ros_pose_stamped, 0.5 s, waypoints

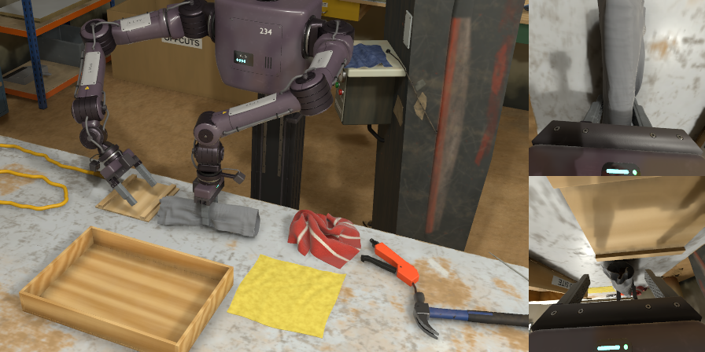R 475 -206 69, 0 70 -71, -100 1 0, 100. L 453 -2 29, 1 0 -100, 100 5 1, 44. Base. Camera 1834 669 1114, -80 -29 -53, -37 93 3
right_pose: {position: {x: 0.4748, y: -0.2057, z: 0.0693}, orientation: {x: -0.651, y: 0.656, z: 0.270, w: 0.270}}
right_gripper: {position: 0.0998}
left_pose: {position: {x: 0.4527, y: -0.0017, z: 0.0286}, orientation: {x: 0.690, y: 0.724, z: 0.002, w: 0.003}}
left_gripper: {position: 0.0441}
base: {forward: 0.0000, left: 0.0000, turn_left: 0.000}

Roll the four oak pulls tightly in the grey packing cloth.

right_pose: {position: {x: 0.4749, y: -0.2057, z: 0.0693}, orientation: {x: -0.651, y: 0.656, z: 0.270, w: 0.270}}
left_pose: {position: {x: 0.4532, y: -0.0014, z: 0.0353}, orientation: {x: 0.689, y: 0.725, z: 0.001, w: 0.001}}
left_gripper: {position: 0.0375}
base: {forward: -0.0001, left: 0.0000, turn_left: 0.000}
